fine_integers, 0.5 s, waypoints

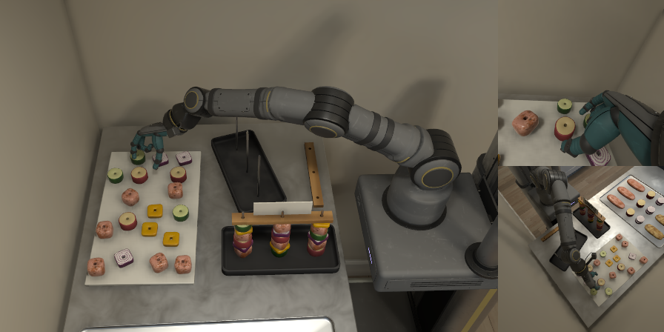R 700 -133 62, 27 42 -87, 84 -54 0, 34, tips 13 7 105, 13 71 105, 5 37 62. Base. Camera 486 774 1055, -3 -66 -75, -100 3 1
69970,-13345,6171,-24702,-13541,-6593,3435,1267,703,10463,1256,7139,10508,511,3657,6237,0,0,0

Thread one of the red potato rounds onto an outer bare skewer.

71527,-12255,3411,-24710,-13541,-6604,3337,1267,803,10463,1256,7039,10508,513,3657,6247,15,-10,2
